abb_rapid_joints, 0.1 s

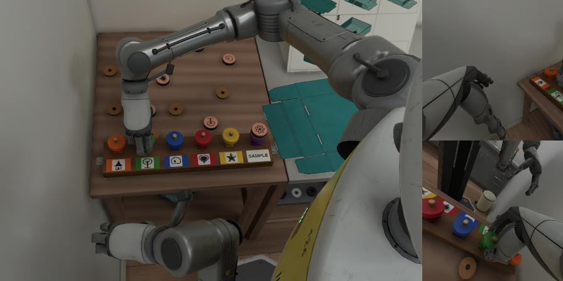R joints 50 51 -62 97 104 -71 -77, 543 -193 847, -1 -1 -100, -52 85 -1, 39, tips 14 23 134, 26 78 135, 7 79 135, -11 43 70. L joints 2 7 -57 134 -34 -105 80, 410 46 926, 19 -29 -94, -86 -51 -2, 104, tips 9 10 133, 25 -112 135, 6 -113 135, -11 -113 131. Torso joints 791. Base. Camera 202 209 1718, 19 -48 -86, -88 -47 7
T_ROB_R: MoveAbsJ [50.0,51.0,-62.3,96.6,104.3,-71.4,-77.1], vmax, fine, tool0;
T_ROB_R: g_MoveTo 39.0;
T_ROB_R: Set_thumb [14.1,23.1,134.1];
T_ROB_R: Set_index [25.8,77.7,135.2];
T_ROB_R: Set_middle [6.8,78.8,135.1];
T_ROB_R: Set_ring [-11.0,43.5,70.2];
T_ROB_L: MoveAbsJ [1.6,7.0,-56.6,133.7,-33.7,-104.8,79.6], vmax, fine, tool0;
T_ROB_L: g_MoveTo 103.7;
T_ROB_L: Set_thumb [8.8,9.9,133.1];
T_ROB_L: Set_index [24.9,-112.5,134.9];
T_ROB_L: Set_middle [6.5,-112.6,135.3];
T_ROB_L: Set_ring [-11.4,-113.3,131.3];
Set_torso [791.4];
Set_base [0.0,0.0,0.0];

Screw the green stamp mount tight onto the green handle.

T_ROB_R: MoveAbsJ [44.0,57.3,-61.6,107.1,92.6,-52.8,-47.7], vmax, fine, tool0;
T_ROB_R: g_MoveTo 23.1;
T_ROB_R: Set_thumb [15.8,43.6,129.2];
T_ROB_R: Set_index [24.7,69.3,133.4];
T_ROB_R: Set_middle [6.0,69.0,132.2];
T_ROB_R: Set_ring [-11.0,43.5,67.2];
Set_base [0.0,-0.1,0.0];
